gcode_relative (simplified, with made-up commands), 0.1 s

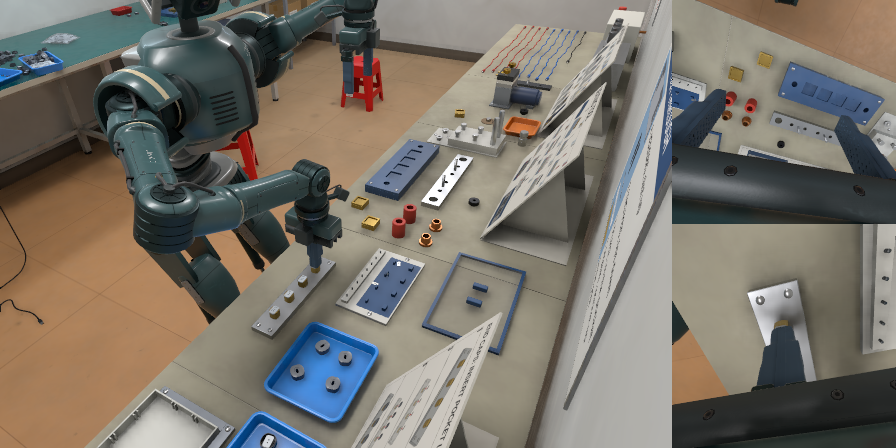R 371 -159 41, -1 0 -100, 99 -14 -1, 0. L 344 172 322, 0 0 -100, 0 100 0, 110. Base. Camera 740 -846 725, -33 73 -60, 92 40 -3

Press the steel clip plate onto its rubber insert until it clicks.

G4 P0
